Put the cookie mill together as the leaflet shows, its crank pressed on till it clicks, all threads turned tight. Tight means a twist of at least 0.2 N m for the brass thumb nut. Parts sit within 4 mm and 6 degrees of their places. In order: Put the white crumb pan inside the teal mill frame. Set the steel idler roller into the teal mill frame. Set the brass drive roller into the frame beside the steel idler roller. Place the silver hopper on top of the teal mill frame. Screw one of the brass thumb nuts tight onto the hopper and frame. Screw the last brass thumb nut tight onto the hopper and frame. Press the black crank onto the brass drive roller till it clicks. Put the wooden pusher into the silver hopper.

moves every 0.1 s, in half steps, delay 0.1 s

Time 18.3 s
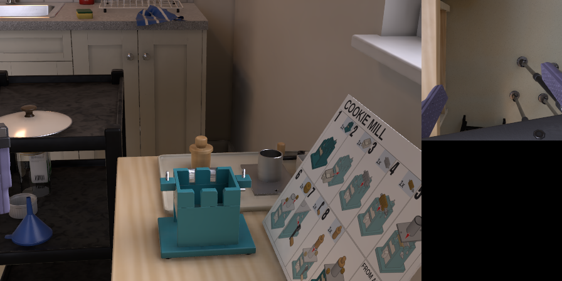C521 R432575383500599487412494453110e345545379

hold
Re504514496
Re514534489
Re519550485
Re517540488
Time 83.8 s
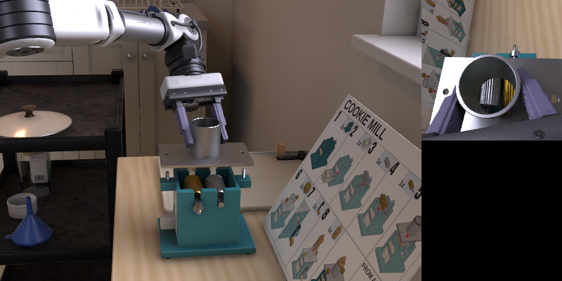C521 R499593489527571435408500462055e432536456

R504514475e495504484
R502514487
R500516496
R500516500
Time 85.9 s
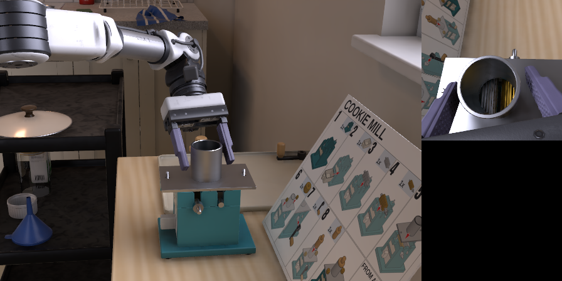C521 R500601484527570434408500462075e431539452

R495462509
R496450512500500500495
R495450513503504499500e495474511
R493458514507510499490e495478509
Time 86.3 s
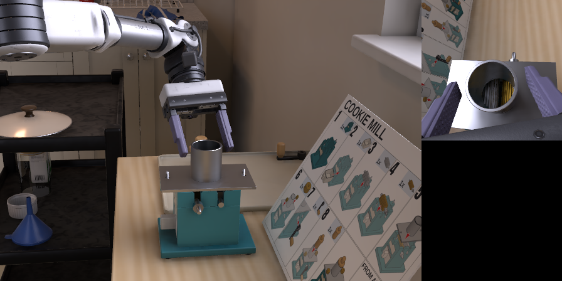C521 R499594486527570435408500462075e430536452

R492472516514516498500
R492486516521522499492
R493496514525526499500
R492498516525528499496
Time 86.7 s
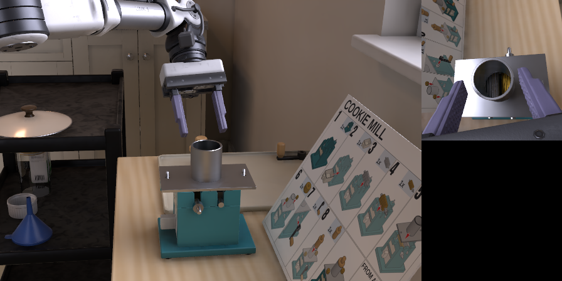C521 R497587489521577439404504473060e430534453

R492498516525528499500
R494498517525528499495
R495498515526528497500e499506493
R494498517526528497495
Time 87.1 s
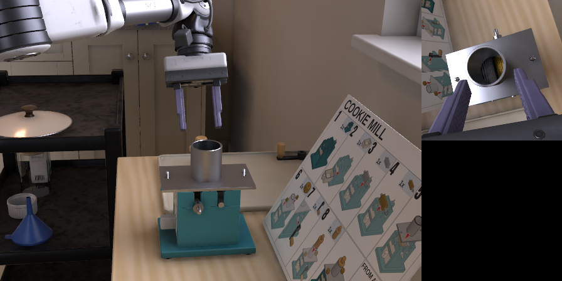C521 R496587493510587452401508494051e431537452

R494498517525526499500
R494498517525526499495
R494498517526528497500
R495496518526528497496
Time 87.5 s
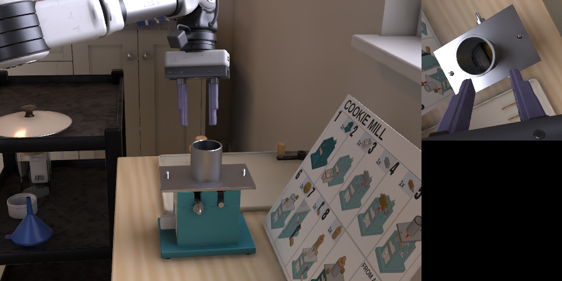C521 R495587497503595468402509516041e430539450

R495496518525528499500
R495496518525526499500
R495496518525526499500e489512477
R496494516523524498500e490508479
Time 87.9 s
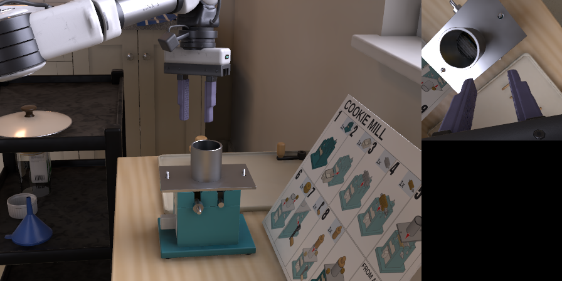C521 R493586501500599486407505537037e430543446

R496496512516518499500
R498498508512510499497
R500500504507506499500
hold
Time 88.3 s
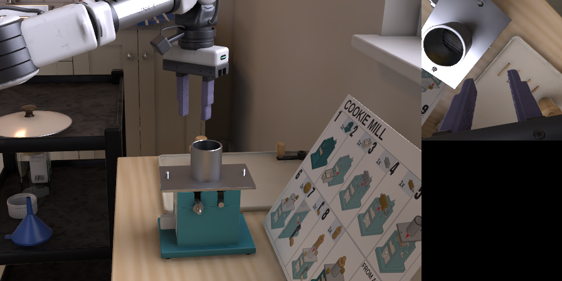C521 R493585503500600499413500550037e428545442

hold
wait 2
B503499501
B512496503
B525493507
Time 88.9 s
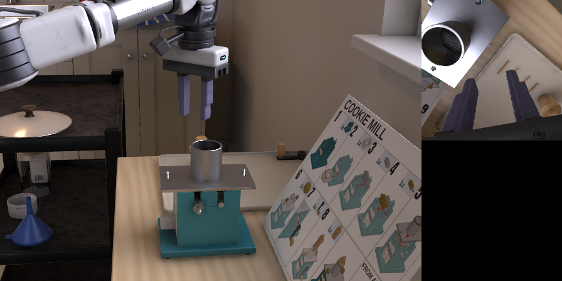C521 R493585504500600500414500551034e428545442

B538489510
B548486513
B555484514
B559483516
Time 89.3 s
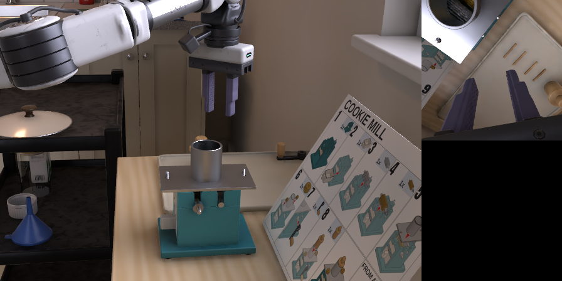C521 R507585511500600500413500549034e444545448

B560483516
B558483515
B552485514
B542488512
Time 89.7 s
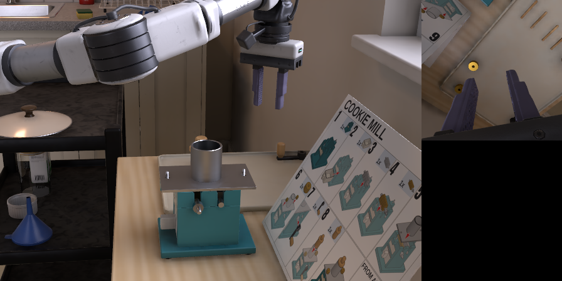C521 R531585524500600500410500544034e471545458

B531491509
B519494505
hold
hold
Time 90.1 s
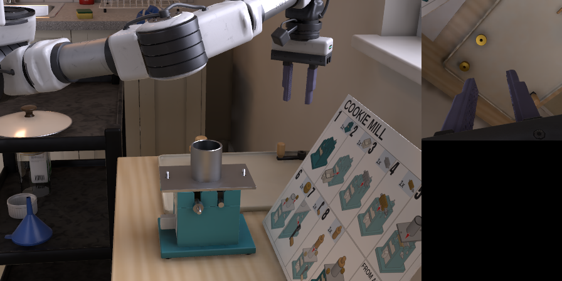C521 R545585532500600500409500542034e486545465

hold
hold
hold
hold
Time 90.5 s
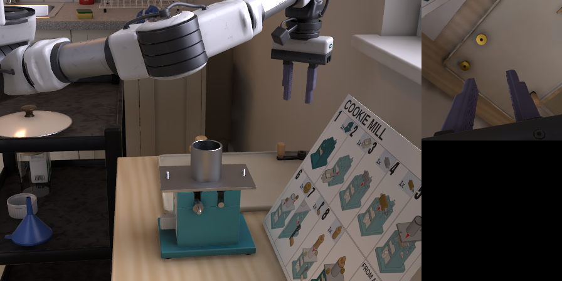C521 R544585532500600500409500542034e486545464

hold
R501516498
R504538497
R505566494
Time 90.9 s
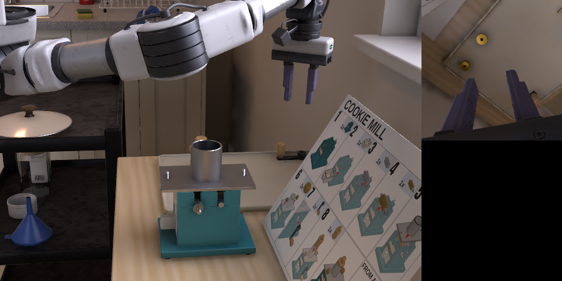C521 R544586532500600500409500542034e486546464

R506588492e501544485
R506602492e499548484
R507608490e501548489
R507606490500498500500e500550491
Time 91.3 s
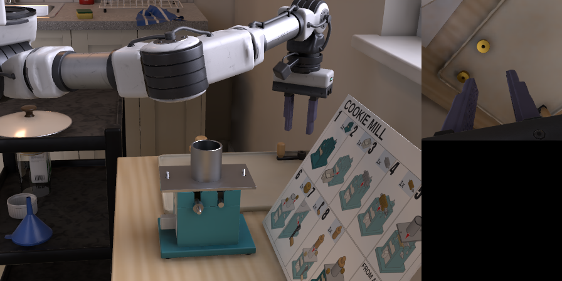C521 R546604530500600500409500542034e487555462

R507600490e499548493
R507584490
R507568490
R504546493
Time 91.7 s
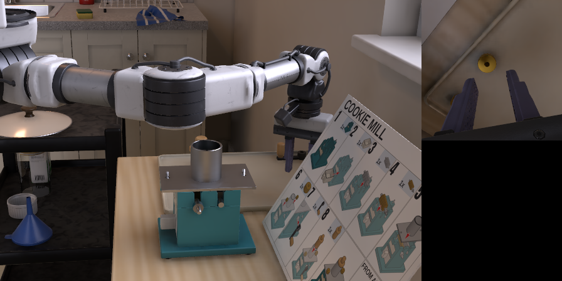C521 R548625528500600500409500541034e487565460

R503528495
R502510496
R501502498
hold
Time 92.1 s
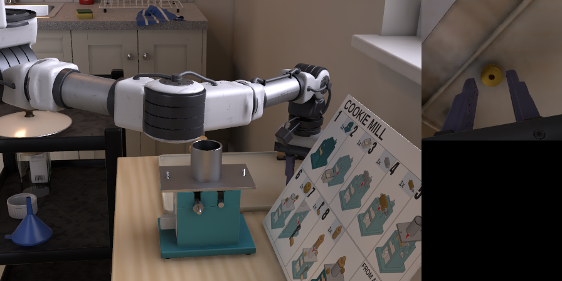C521 R548632527500600500409500541034e487569460

hold
R500512500
R500524500
R499528502
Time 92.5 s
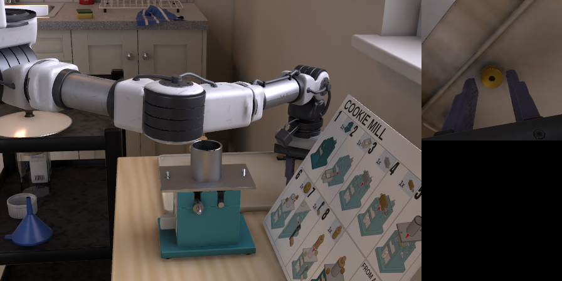C521 R548634527500600500409500541034e487569460

R499522502
R500512500
R500504500501500498500
hold
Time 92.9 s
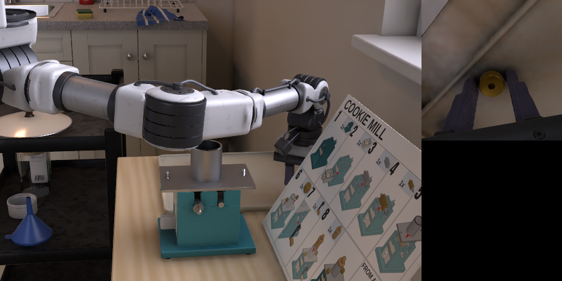C521 R548637527500600500409500541034e487572460

R500500500500500500465
hold
hold
hold
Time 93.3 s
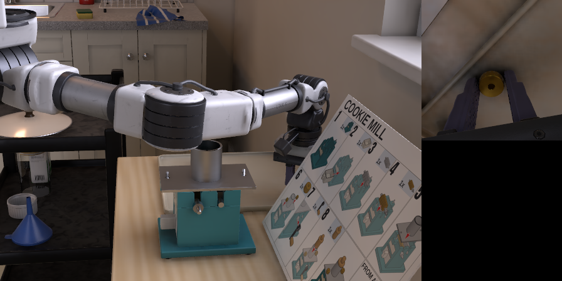C521 R548637527500600500409500541025e487572460

hold
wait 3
R500492500
R498480499e499482497
R496460496500496500500
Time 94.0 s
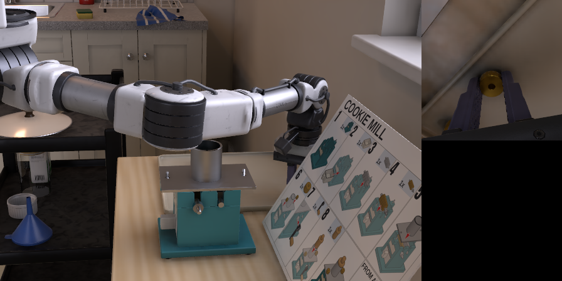C521 R548636527500600500409500541024e487572460

R492444494500488500500
R483436489500478500500
R478432486500470500500
R471436481500466500500e481464470
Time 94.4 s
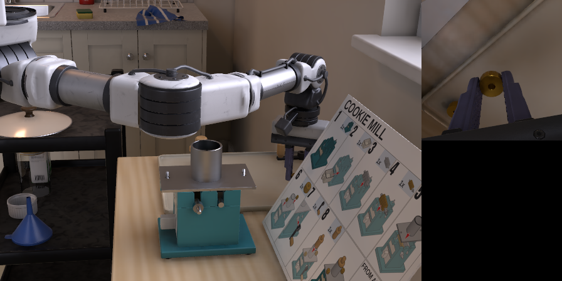C521 R546624525501600500405501530024e485566457

R466440478500464500500e480462470
R463444477500462500500
R461448476499462502500
R458450472499462502500
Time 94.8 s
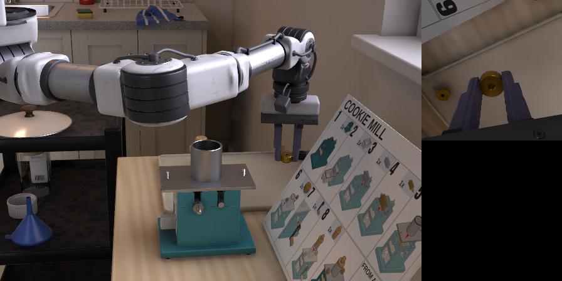C521 R538612521501600500400501503024e481559451

R456452471500462500500
R455454470500462500500
R454456472500464500500e468482466
R452458471500464500500e467480468
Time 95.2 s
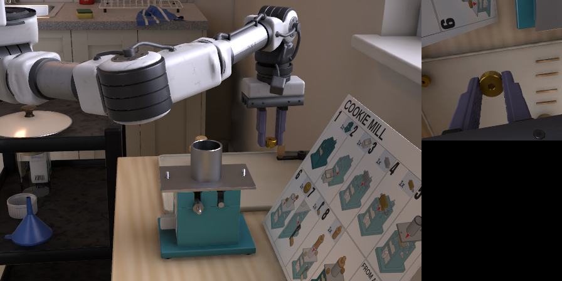C521 R528602514501600500403501475024e474556443

R451460468499462502500e465486467
R449462468499462502500e462488465
R449464468500462500500e459488466
R447466467500462500500e450468466
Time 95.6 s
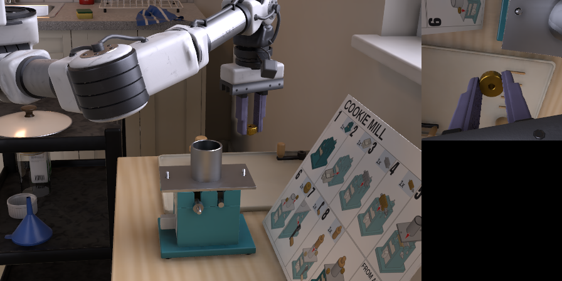C521 R518593508501600500414501449024e467552436

R446468466500462500500e447468467
R446470466500462500500e445470468
R446474464499464502500e441466470
R445476463499464502500e439478469
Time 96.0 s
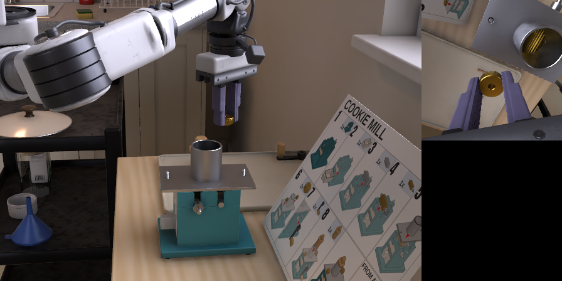C521 R506586500501600500432501426024e455546428

R442480464500462500500e440498468
R442488464500462500500e432488470
R442494464500462500500e430488474
R444506465500462500500e438514473
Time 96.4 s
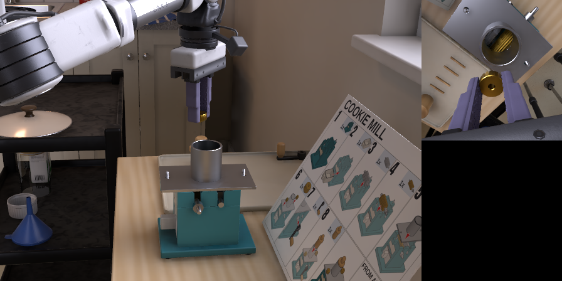C521 R494583492501600500456500410024e441543422

R447518467500464500500e438518476
R458532472499466502500e441508479
R470538480499468502500e457516483
R483536489500474500500e479526489
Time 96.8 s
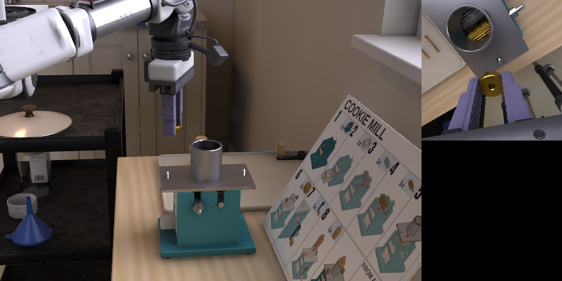C521 R483588486500600500481500402024e428545416

R491526495500484500500e490522493
R496514498500492500500
hold
hold
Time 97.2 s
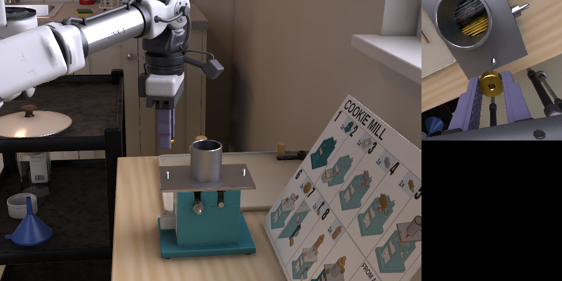C521 R481593485500600500492500400024e425549415

hold
R500510500
R501522498
R500536496
R498544495499500502500e497518496
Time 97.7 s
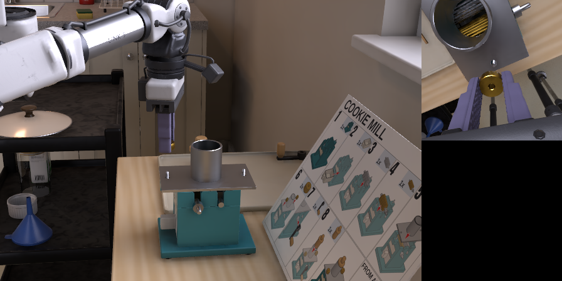C521 R482595485500600500492500400024e425551415

R499542497e497514496
R501532498
R500522500
R500516500
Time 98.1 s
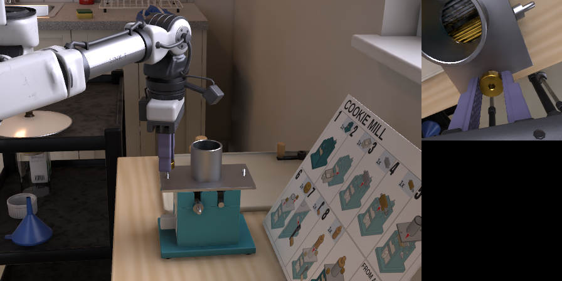C521 R481604484499600500492500400024e424554414

R500510500
R500506500
R498504499
hold
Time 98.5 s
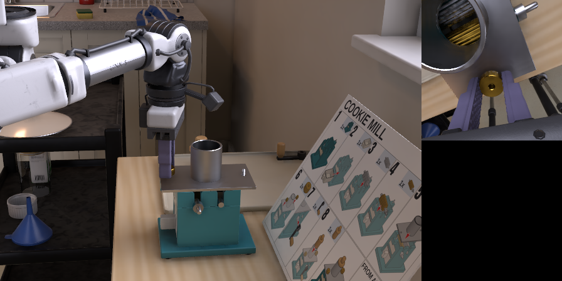C521 R481606484499600500492500400024e424556414

hold
R498508499
R498512499500508500500
R498514499500546500500e495488502
R498514499499586502500e493478501
R498514499499604502500e493478501
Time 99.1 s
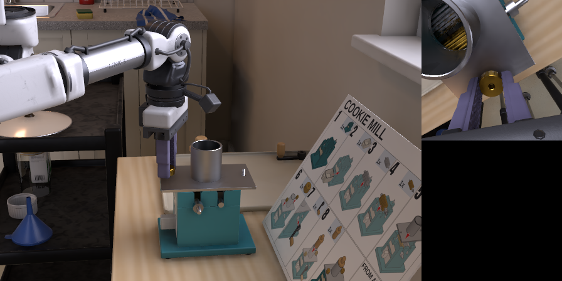C521 R481606484500600500470500405024e424554414

R498514499499610502500e494472504
R498514499499610502500e494472504
R498512499501610503500e493472505
R498512499501610503500e493470505
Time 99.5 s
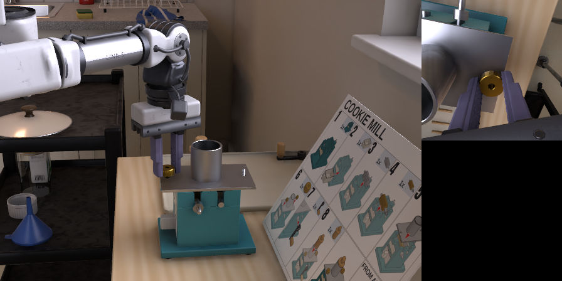C521 R482606484500600500410500455024e423548415

R498512499501610503500e494466508
R496512498501610503500e493464510
R496512498501612503500e495466511
R496512498501612503500e496478507
